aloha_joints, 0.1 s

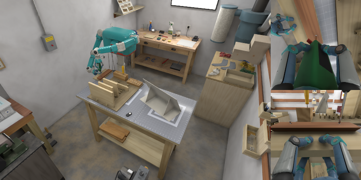R joints 20 21 -36 60 132 -67 20, 397 -63 969, 1 100 1, 71 -1 -70, 22, tips 0 -17 122, 18 0 122, 0 18 123, -18 0 122. L joints 94 23 -89 76 99 -77 10, 475 18 1139, 0 1 -100, -50 87 1, 35, tips 0 23 122, 24 0 122, 0 -25 122, -24 0 122. Torso joints 656. Base. Camera 1671 1226 2123, -67 -39 -63, -50 86 0
[1.642, 0.394, -1.554, 1.321, 1.736, -1.337, 0.169, 0.28, 0.000, 0.023, 0.122, 0.024, 0.000, 0.122, 0.000, -0.025, 0.122, -0.024, 0.000, 0.122, 0.346, 0.360, -0.628, 1.050, 2.297, -1.170, 0.342, 0.17, 0.000, -0.017, 0.122, 0.018, 0.000, 0.122, 0.000, 0.018, 0.123, -0.018, 0.000, 0.122, 0.656, 0.000, 0.000, 0.000]

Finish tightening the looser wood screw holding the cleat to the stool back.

[1.650, 0.410, -1.542, 1.349, 1.738, -1.346, 0.161, 0.16, 0.000, -0.010, 0.100, -0.019, 0.000, 0.088, 0.000, 0.019, 0.087, 0.019, 0.000, 0.088, 0.344, 0.360, -0.627, 1.051, 2.301, -1.174, 0.345, 0.05, -0.002, 0.005, 0.109, -0.016, 0.009, 0.094, -0.006, -0.025, 0.081, 0.024, 0.006, 0.080, 0.656, 0.000, 0.000, 0.000]
